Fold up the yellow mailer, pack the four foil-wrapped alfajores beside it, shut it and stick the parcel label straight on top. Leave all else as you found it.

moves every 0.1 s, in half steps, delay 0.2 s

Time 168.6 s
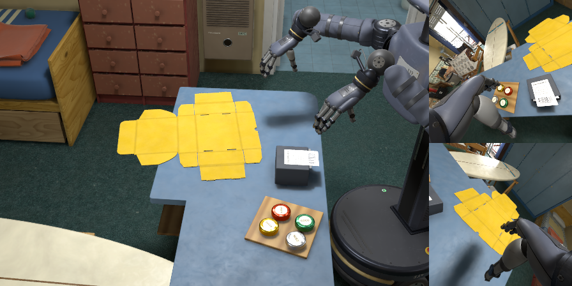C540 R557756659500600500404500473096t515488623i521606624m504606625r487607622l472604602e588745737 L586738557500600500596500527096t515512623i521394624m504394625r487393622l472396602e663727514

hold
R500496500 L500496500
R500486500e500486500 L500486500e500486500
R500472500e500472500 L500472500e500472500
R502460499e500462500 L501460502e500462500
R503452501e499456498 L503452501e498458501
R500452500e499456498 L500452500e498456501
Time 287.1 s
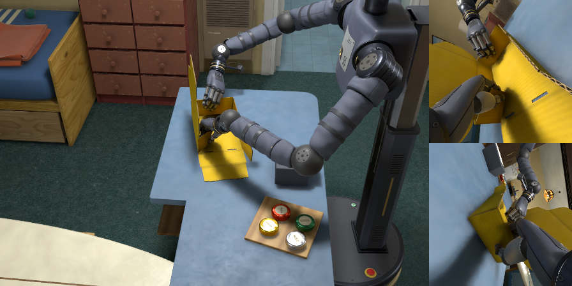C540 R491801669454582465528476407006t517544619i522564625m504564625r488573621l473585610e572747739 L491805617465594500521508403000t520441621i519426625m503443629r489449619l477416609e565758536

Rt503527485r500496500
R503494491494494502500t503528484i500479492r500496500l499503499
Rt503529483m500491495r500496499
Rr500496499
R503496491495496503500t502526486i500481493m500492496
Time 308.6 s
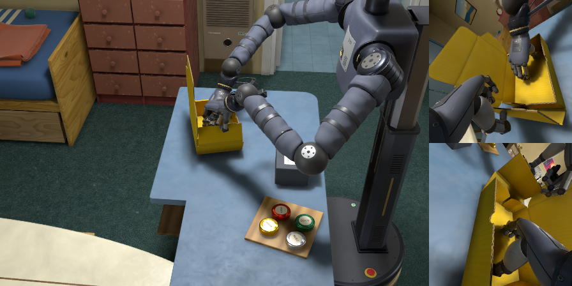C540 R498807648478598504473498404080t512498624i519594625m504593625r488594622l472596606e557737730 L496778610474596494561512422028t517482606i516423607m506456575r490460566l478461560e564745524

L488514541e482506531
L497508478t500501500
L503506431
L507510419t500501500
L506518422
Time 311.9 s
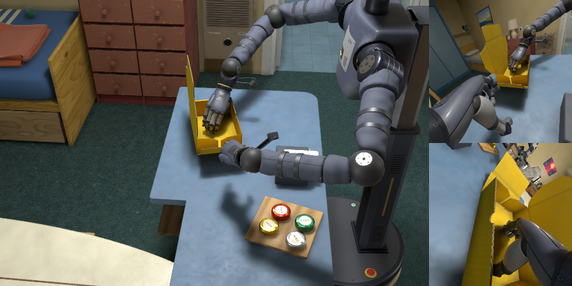C540 R498807648478598504473498404080t512498624i519594625m504593625r488594622l472596606e557737730 L516782568514588545568525431057t517498622i517404624m505447607r490460592l480464576e594732499

Lm500490499r501479498l498473494
Ll501489495
Li500499500
hold
L496506501t500497501i500503501m500503500r500503499l500499500
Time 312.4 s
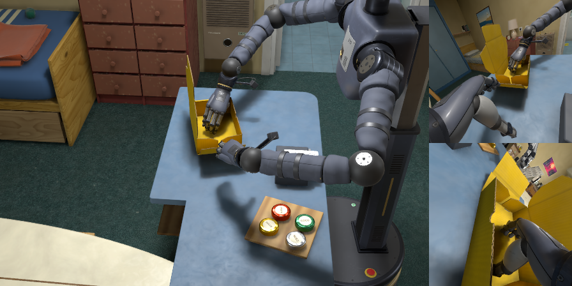C540 R498807648478598504473498404080t512498624i519594625m504593625r488594622l472596606e557737730 L516782568514588545568525431096t515512623i521395624m504395625r487394622l472401605e594732499

L493534507506502498500
L488566515512504500500t500496501i500505501l500502501
L484564527513506501500t500495501i500504501r500503500
L482540535509506503500i500504500m500503500r500503500l500499500
L480516539507508510500t500496501i500503501m500502500r500505500l500503502
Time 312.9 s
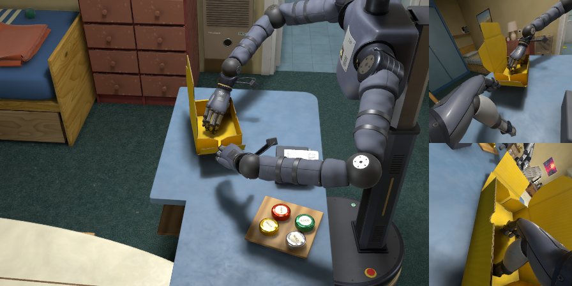C540 R498807648478597504473498404080t512498624i519594625m504593625r488594622l472596606e557737730 L516789570515586549567528431096t515509624i521398625m504397625r488396621l472398604e593737501

L480500542508510516500t500486502i500508501m500505500r500506500l500505502
L480492542511512521500t500497500i500503500m500505500l500503502
L480492539515512526500t500491501i500505500m500503500r500504500l500503502
L480492539516512528500t501480500i500511501m500507501
L481492541516512528500t502466497i499518500m500510500r500504500l500504502
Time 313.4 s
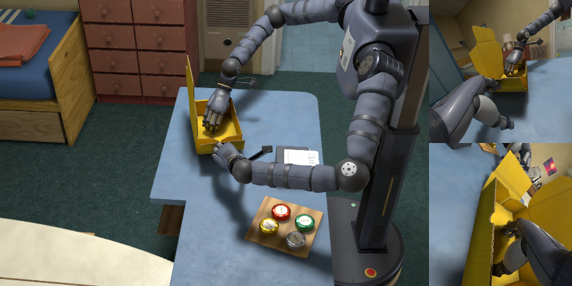C540 R498807648478598504473498404080t512498624i519594625m504593625r488594622l472596606e557737730 L511792580510582556557542429078t515497626i521406626m504402625r488403621l472403606e589747508

L480492542515510526500t502465494i499519499m500511499e488530529
L481492544514508525500t502470489i500519497m500515498r500504500l500502501
L481492544513508523500t498522500i501493499m500504500r500508500l500507502
L483496544510506520500t498523504i501496500m500506501r500514500
L485500546512504514500t498531505i500486501m500496502r500505500
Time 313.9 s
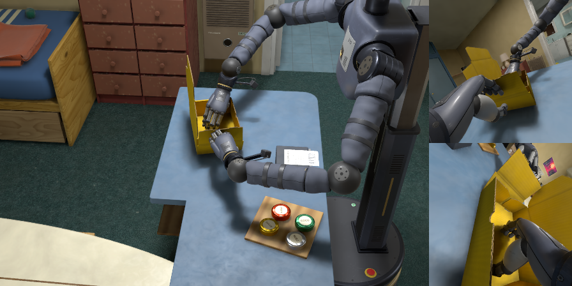C540 R498807648478598504473498404080t512498624i519594625m504593625r488594622l472596606e557737730 L507789592495574567536564432022t517460621i520428625m504417624r488408621l472407608e586756516

L485502546513504508500t500509501i500499500m501501501r500505500
L486506548510504505500t500509500i500492500m500494500r500495500l500499500
L486510548505504504500t500501500i500496500m500500499r500500501l500502500
L487516542497502502500e480504520
L488518536487500499500t500497500i500501500m500503500r500503500l500501500
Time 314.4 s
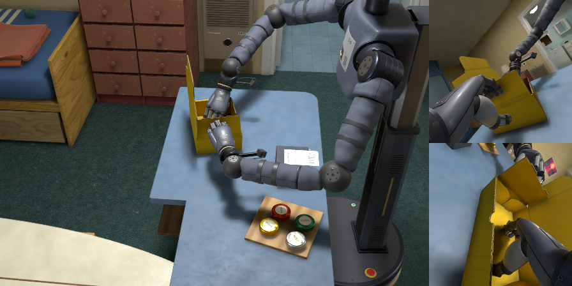C540 R498807648478598504473498404080t512498624i519594625m504593625r488594622l472596606e557737730 L504788605489566575524575438053t515487625i521420625m504419626r488418621l472413610e583764526

L490518528478500495500t500492499i500504500m500502500r500504500l500504499
L491518520468500495500t501478497i500513499m500504500r500505499l500505499
L492516513463500495500t502467492i500519497m500507499r500504500
L494514509463500495500t503464488i500522495m500512498l500502500
L493508507475500495500t499509501i500496501m500501501
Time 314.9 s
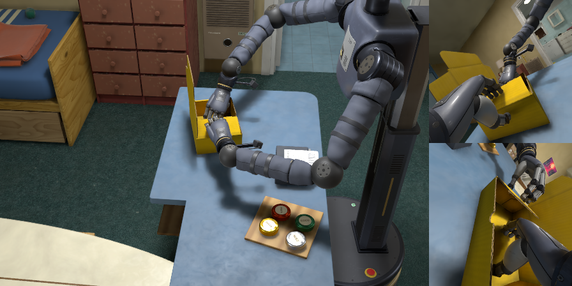C540 R498807648478597504473498404080t512498624i519594625m504593625r488594622l472596606e557737730 L502791613491576564523565427043t515480624i521422625m504421624r488420622l472419609e577761527

Lt499516503i500490502m500496502
Lt499519502i500486502m500493502
Lt500510501i500494500m500496501
Lt500501500i500500499m500497501
Lt500496500i500503500m500499501r500501500l500501500
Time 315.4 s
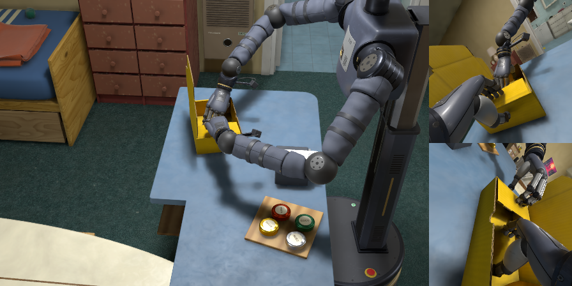C540 R498807648478598504473498404080t512498624i519594625m504593625r488594622l472596606e557737730 L502793613493587550525550417046t515484625i521423626m504423625r488423622l472421609e572755525

L495508503491500501500t500491499i500503500m500502500r500505500l500504500
L493512507481500503500t501490499i500503500m500503499
L490512507474500505500m500503499l500503500e475468495
L489512505474498505500e473468496
L486512504477498505500t499503500m500503500r500498500l500498500e477474501
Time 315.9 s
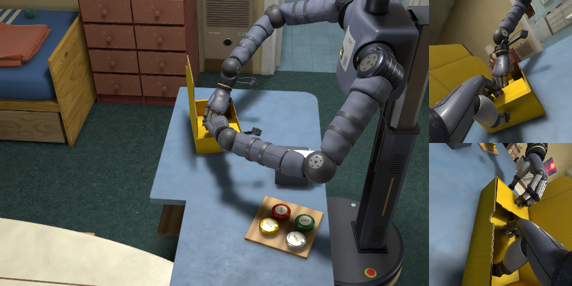C540 R498807648478597504473498404080t512498624i519594625m504593625r488594622l472596606e557737730 L502794614492589544524545414041t515480624i521424625m504423625r488426622l472424609e570753525

L486514504477498505500t498502500m500500501r500501500l500502500
L488514503478500507500t499495499i500503500m500501500r500502500
L489516502479500509500t500493499
L488516500479500509500
L487516499479500509500i499503500
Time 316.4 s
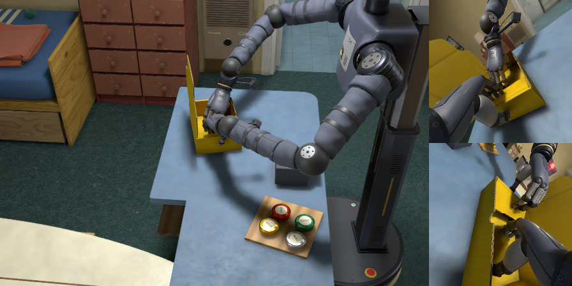C540 R498807648478597504473498404080t512499624i519594625m504593625r488594622l472596606e557737730 L500796614485596523523526406039t515479624i521426625m504424625r488428622l472426609e564746524

L486516497480502510500
L486518497483502511500t499498500
L488518496484502513500
L490518495487504516500t499499500
L491516497490506518500t500499500i500501500
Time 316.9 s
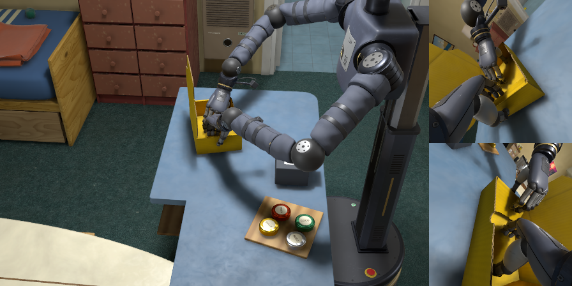C540 R498807648478597504473498404080t512499624i518594625m504593625r488594622l472596606e557737730 L499798613476597507520512403033t516474623i521428625m504424625r488429622l472427609e561743526

L492516495491508520500
L494516494492508517500t500497500i500503500m500503500r500502500l500503500
hold
Lt500497500r500503500
Lt500496500i500503500m500502500l500502500
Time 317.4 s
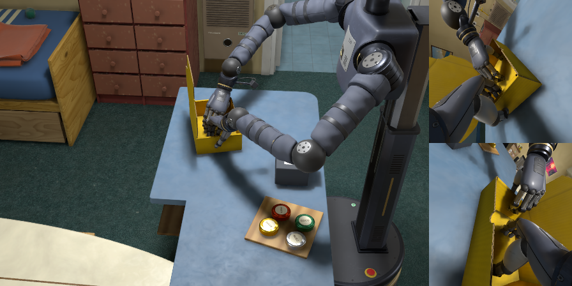C540 R498807648478597504473498404080t512499624i518594625m504593625r488594622l472596606e557737730 L498800613460592500512506401031t515473623i521429625m504425625r488430622l472427609e562744525

Lt500495499i500504500m500503500r500502500l500502500
Lt500494498i500505499r500502500l500502500
Lt501492498i499506499m500503500r500502500l500503500
Lt501491498i499507499m500503500r500502500
Lt501491498m500502499
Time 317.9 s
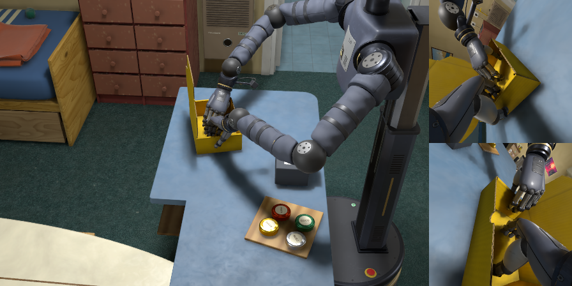C540 R498807648478597504473498404080t512499624i518594625m504593625r488594622l472596606e557737730 L498800612459591500512505401025t515470623i521431625m504430625r488433622l472431609e563744525

Lt501489497i500507498m500503499r500502500
Lt501488497i500508498m500503499l501502500
Lt502487496
Lt502487496i499508498r500501500
Lt502485496i499509498m500502500
